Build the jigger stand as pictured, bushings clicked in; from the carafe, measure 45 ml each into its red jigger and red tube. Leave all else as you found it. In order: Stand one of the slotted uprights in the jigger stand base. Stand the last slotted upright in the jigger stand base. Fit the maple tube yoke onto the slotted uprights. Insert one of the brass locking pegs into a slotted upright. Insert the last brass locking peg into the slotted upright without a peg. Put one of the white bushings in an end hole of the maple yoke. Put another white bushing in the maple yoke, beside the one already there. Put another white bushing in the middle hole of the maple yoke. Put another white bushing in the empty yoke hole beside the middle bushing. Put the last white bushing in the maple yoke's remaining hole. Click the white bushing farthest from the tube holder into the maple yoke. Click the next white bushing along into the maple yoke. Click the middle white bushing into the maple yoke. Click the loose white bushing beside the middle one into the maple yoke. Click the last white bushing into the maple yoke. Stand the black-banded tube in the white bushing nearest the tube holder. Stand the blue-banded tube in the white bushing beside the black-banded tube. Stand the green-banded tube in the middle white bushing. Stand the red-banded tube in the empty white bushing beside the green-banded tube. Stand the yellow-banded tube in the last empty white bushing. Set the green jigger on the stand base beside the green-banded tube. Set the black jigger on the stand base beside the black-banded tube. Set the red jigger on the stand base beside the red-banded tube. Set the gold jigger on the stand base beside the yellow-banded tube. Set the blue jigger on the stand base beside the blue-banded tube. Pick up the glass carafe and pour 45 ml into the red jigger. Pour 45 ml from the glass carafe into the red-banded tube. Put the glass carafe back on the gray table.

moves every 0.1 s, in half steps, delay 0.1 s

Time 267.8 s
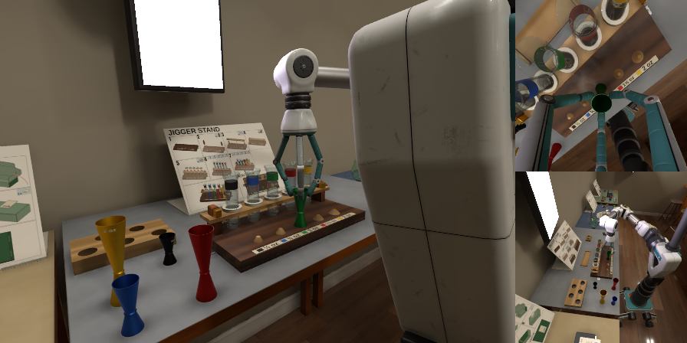C512 R523549410502600498581497441035t500476698i521513699m480512699e605483440

Rt500491501i507504501m492504501
Rm493503501
Ri503501500
R498494496t500499500
R500484496i501500500
R498464496
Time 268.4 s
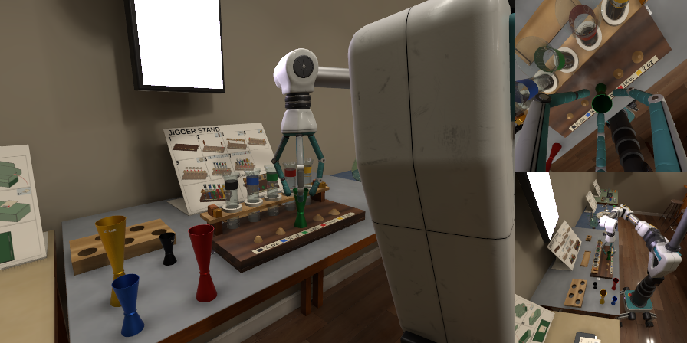C512 R523549410502600498581497441053t500467699i529517699m472516700e605483440

R498442496
R491430491e494472496
R479428479e475462499
R456444459
R433470437
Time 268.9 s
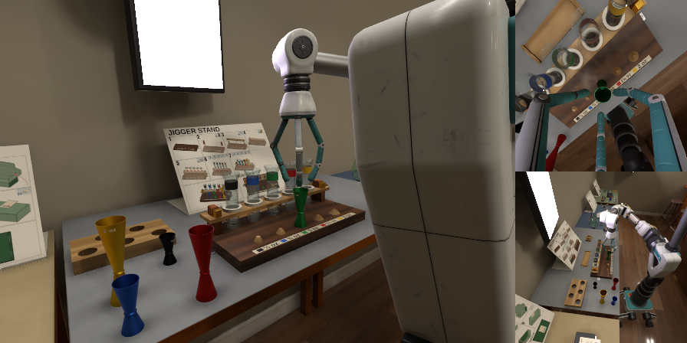C512 R521537408501600498581498441054t500467699i529517700m471516700e600476440

R410496417
R395516404503500501500
R385528402e350472496
R378532410m500501500
R371532428
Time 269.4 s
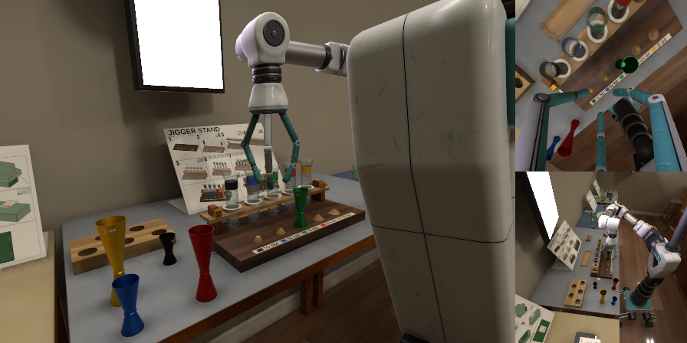C512 R500538390502600499581498441054t500467699i529517700m471516700e567469440

R363532450
R358534470500500504500
R352532486
R357530492
R369526498502500504500
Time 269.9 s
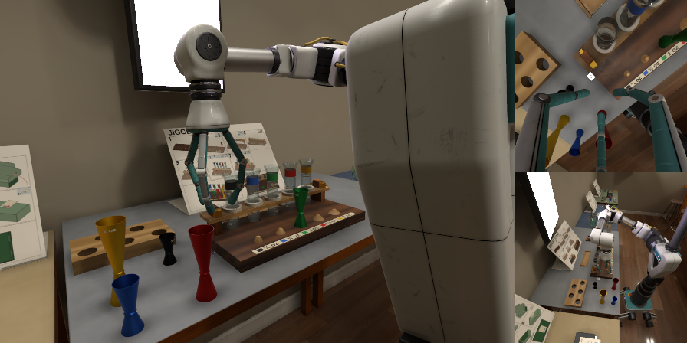C512 R469545381501600499581498441054t500467699i529517700m472517700e538471432

R393522498e425512463
R422514499
R453508500
R478502500
hold
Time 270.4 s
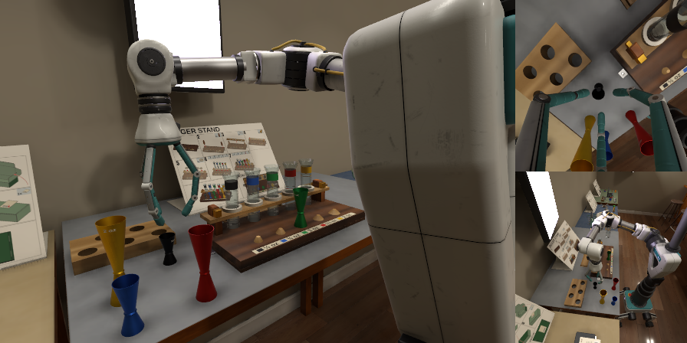C512 R449549381501600499581499441054t500467699i529517700m472517700e526473426

hold
hold
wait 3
R500506496
R500518496
R500536496
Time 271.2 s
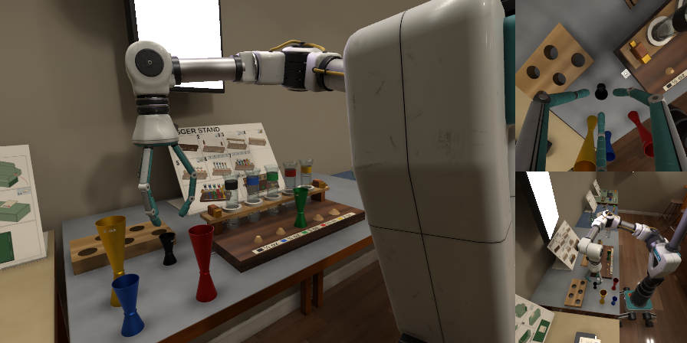C512 R449550381500600500581500441054t500467699i529517700m472517700e526474426

R500550496
R500556496
R500554496
R501538497
R501522497
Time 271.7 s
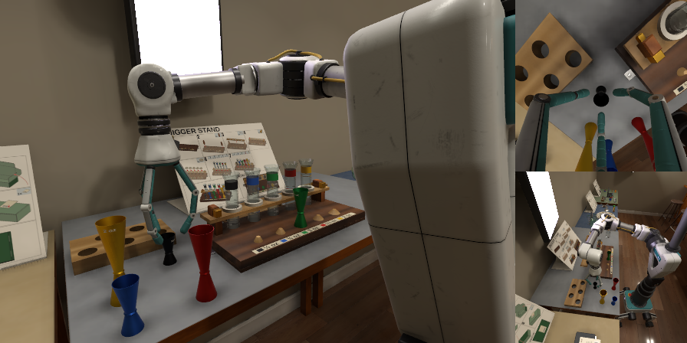C512 R449561381500600500581500441054t500467699i529517700m472517700e524479427

hold
R501502497
hold
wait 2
Rt500505500i495497500m505497500
Rt500511500i490494500m510494500
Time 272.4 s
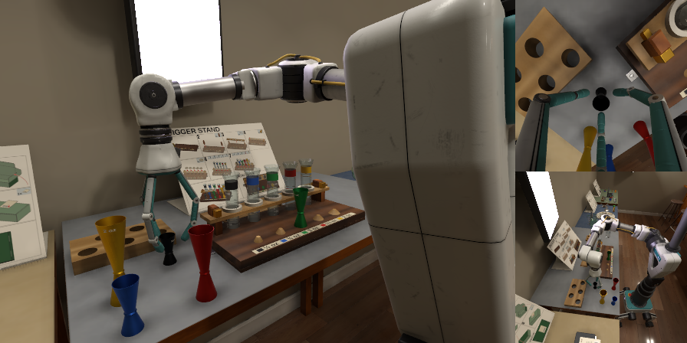C512 R449563381500600500581500441053t500467699i529517700m472517700e525480427

Rt500512500i489494500m511493500
Rt500512500i489494500m511493500
Rt500503500i496498499m504497499
Rt500506498i491495497m509495497
Rt500510496i486492494m514492494
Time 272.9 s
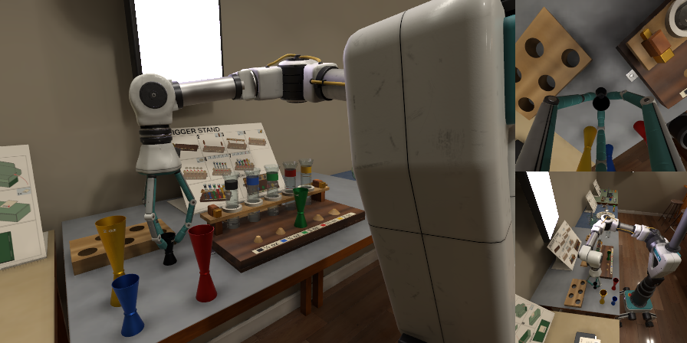C512 R449563381500600500581500441026t500481700i517510700m484509700e525480427

Rt500512496i485491495m515492494
R501494497
R504486498t500510497
R515474499
R533462504
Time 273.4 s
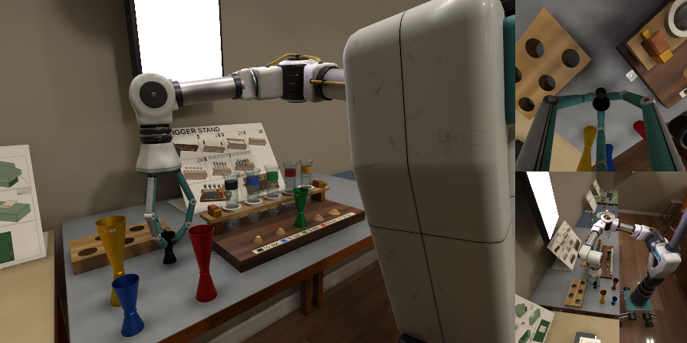C512 R449562381500600500581500441022t500482698i515509699m485509699e525479427

R559452508
R586446513
R607448516
R622456520
R627466522
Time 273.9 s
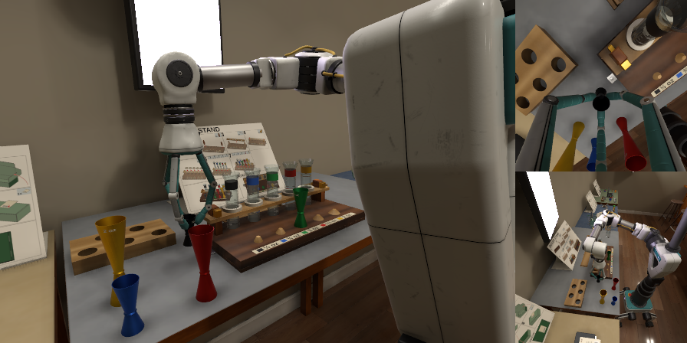C512 R465552384499600500581500441022t500482698i515509699m485509699e542473435

R629478521e621490536
R621490518
R604498515
R578504510
R550508507
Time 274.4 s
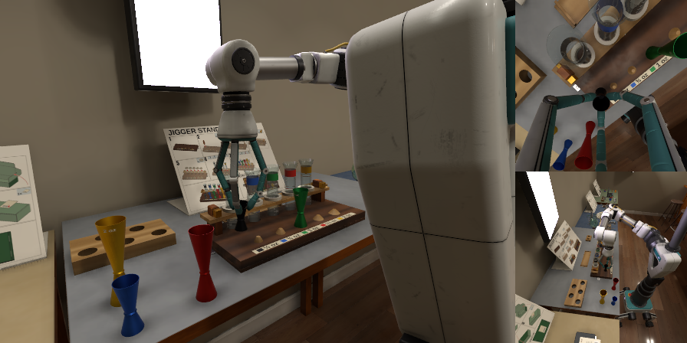C512 R492549389499600500581501441022t500482698i515509699m485509699e565473441

R528510502
R511508499
hold
R498500496
hold
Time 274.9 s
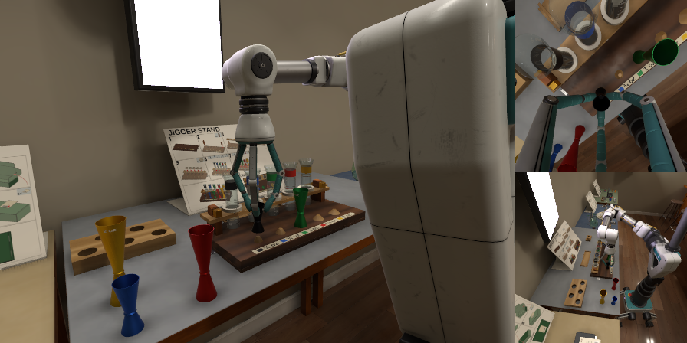C512 R497551390500600499581500441022t500482698i515509699m485509699e568474442

hold
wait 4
R501502497
R501508497
R500516496501500497500
R500522496
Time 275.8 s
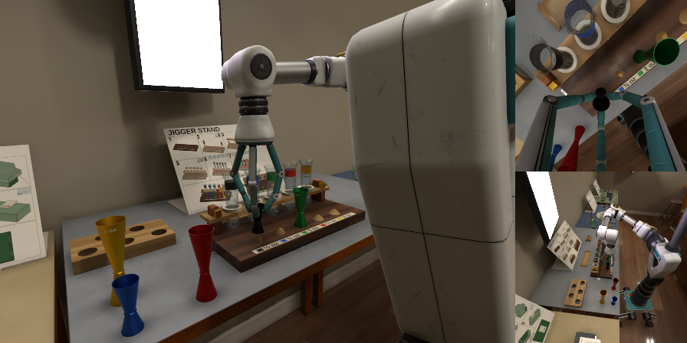C512 R497552390500600499581500441022t500482698i515509699m485509699e568475442

R498524496
R499522498
R501514497
R500508496
hold
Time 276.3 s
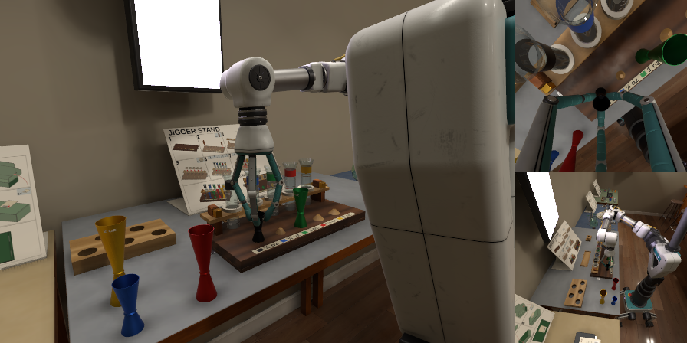C512 R497557390501600500581499441022t500482698i515509699m485509699e567477442

hold
R499498498
hold
hold
Rt500505499i493495498m507496498
Rt500501500i500500501m500500501
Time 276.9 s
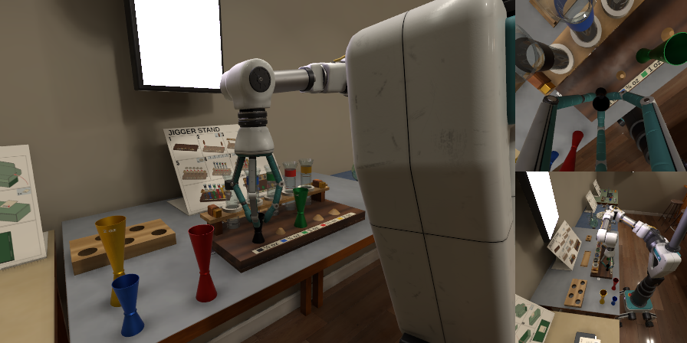C512 R497557390501600500581499441023t500482698i515509699m485509699e566477442

Rt500499500i501500500m499500500
Rt500498500i501501500m499501500
Rt500498500i501501499m499501499
Rt500497500i502501500m498501500
Rt500491500i508504500m492504500
Rt500486500i512507500m488507500
Rm489506500
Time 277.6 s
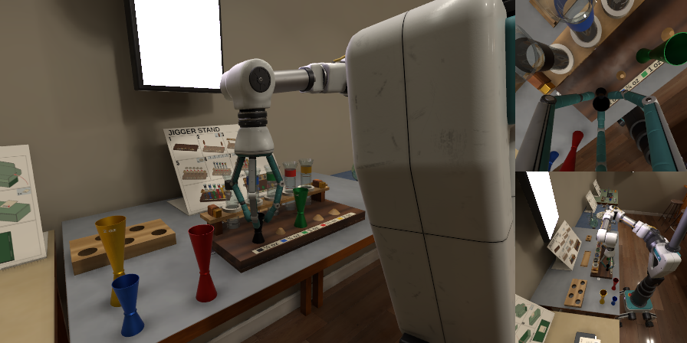C512 R496557390501600500581499441038t500474699i522513699m478512699e566477442

Rt500494501
Ri502501500
hold
R501492497
R501484497
R500468496
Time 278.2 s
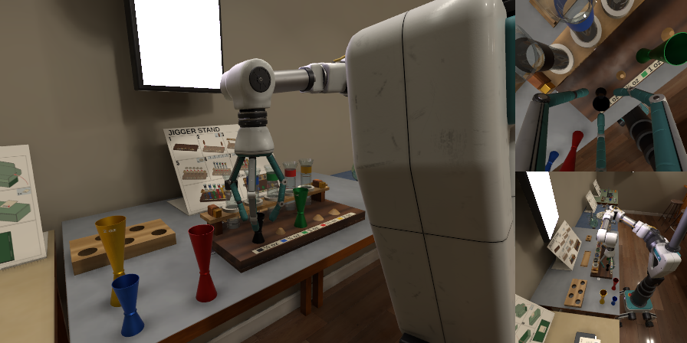C512 R497557390501600500581499441057t500465700i530517699m470517699e567477442

R497450493
R489436481e491468491
R478432462e471460485
R463436436e443454478
R447448412
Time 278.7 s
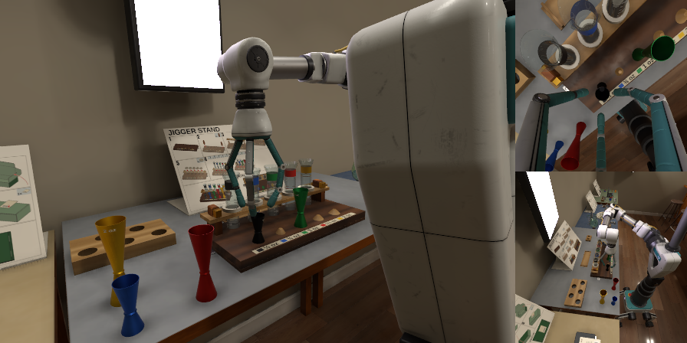C512 R494545386501600500581499441057t500465700i530517699m470517699e562469439

R435458396
R430464385501500502500
R432468384
R438472392
R448478414
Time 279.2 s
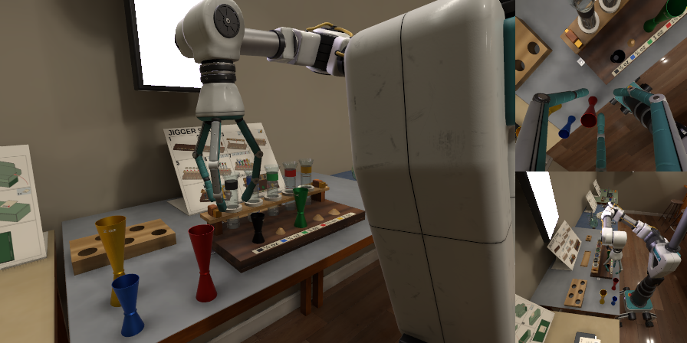C512 R480537363501600501581500441057t500465700i530517699m470517699e536461427

R465484439
R480490463
R491494482
hold
hold
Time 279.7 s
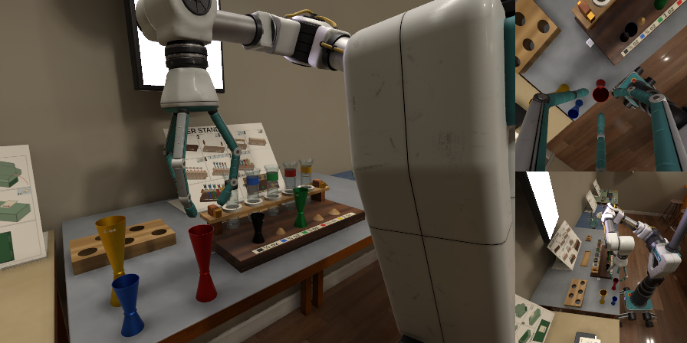C512 R474534353500600500581500441057t500465700i530517699m470517699e529459422

hold
R500498496
hold
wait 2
R501508497
R500518496
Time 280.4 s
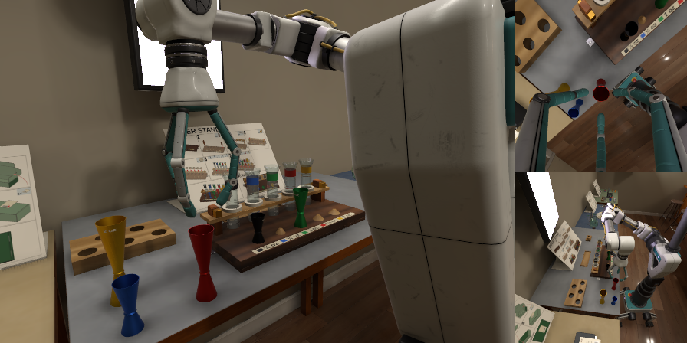C512 R474534353500600500581500441057t500465700i530517699m470517699e529459422

R500536496e497516508
R499550494e491520504
R499556494e493522508
R500554496
R499538498
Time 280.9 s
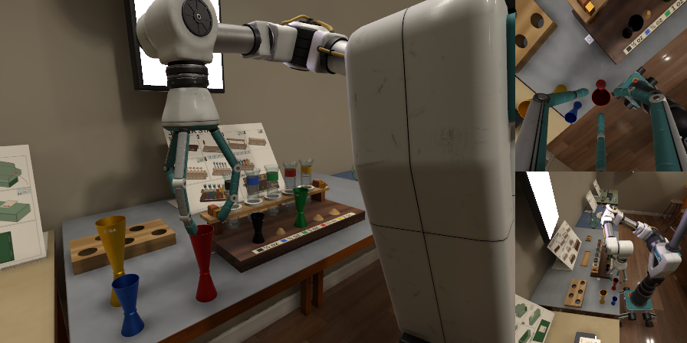C512 R474544352500600500581500441057t500465700i530517699m470517699e527463423

R501524497
hold
hold
hold
R499498498
